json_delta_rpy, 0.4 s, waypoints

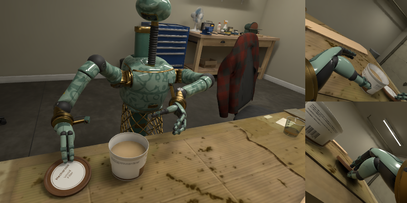R 524 -429 37, 70 0 -71, 71 0 70, 10, tips 13 20 105, 19 41 105, 3 44 106. L 527 -144 112, 31 -94 -17, -95 -31 0, 81, tips 12 10 103, 18 -89 104, 3 -89 105. Camera 975 -398 433, -81 38 -44, 38 92 9

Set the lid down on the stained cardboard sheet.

{"right": {"position": {"x": -0.5, "y": -0.2, "z": -6.0}, "rotation": {"roll": 0.4, "pitch": 1.2, "yaw": 0.0}, "grip": 0.00, "thumb": {"thumb_x": 0.7, "thumb_y": 23.3, "thumb_z": -6.9}, "index": {"index_x": -2.0, "index_y": -7.0, "index_z": -3.0}, "middle": {"middle_x": 0.6, "middle_y": -8.2, "middle_z": -3.5}}, "left": {"position": {"x": 0.9, "y": -0.3, "z": -0.5}, "rotation": {"roll": 0.1, "pitch": 0.1, "yaw": 0.0}, "thumb": {"thumb_x": 0.0, "thumb_y": 0.4, "thumb_z": 0.1}, "index": {"index_x": -0.1, "index_y": -0.2, "index_z": 0.1}, "middle": {"middle_x": 0.1, "middle_y": -0.2, "middle_z": 0.0}}}
